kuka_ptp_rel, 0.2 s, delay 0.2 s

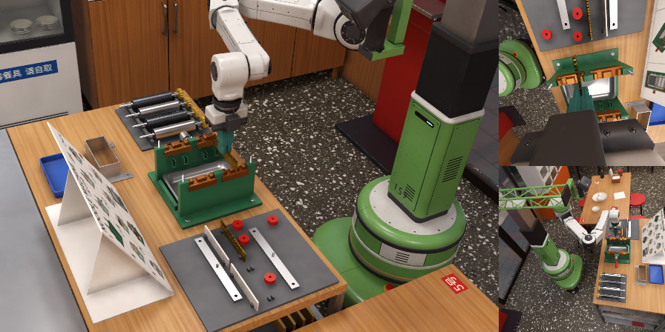R joints 52 91 -97 135 86 -84 -8, 730 44 1018, 0 0 -100, 100 2 0, 3. Torso joints 472. Base. Camera 1322 1177 1953, -40 -68 -61, -88 46 6

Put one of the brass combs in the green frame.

PTP_REL {A1 3.11, A2 -1.33, A3 -2.61, A4 -0.05, A5 -2.83, A6 0.83, A7 -2.81}
GRIP(0.1)
